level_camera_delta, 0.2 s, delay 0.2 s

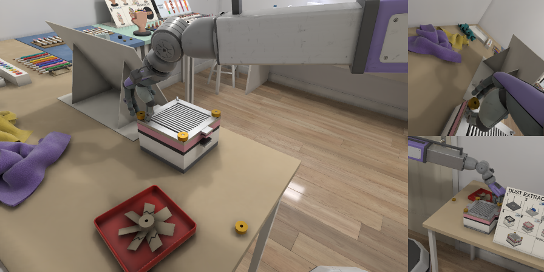R -147 337 559, 2 100 0, -78 2 62, 34, tips 15 23 122, 23 72 123, 6 73 122, -8 29 71, -18 30 63. Base. Camera 1216, 3 58 81, 100 -5 0

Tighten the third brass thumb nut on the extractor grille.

R500499501499405501497t500500500i500498500m500498501r500502505l500502506 B500500500
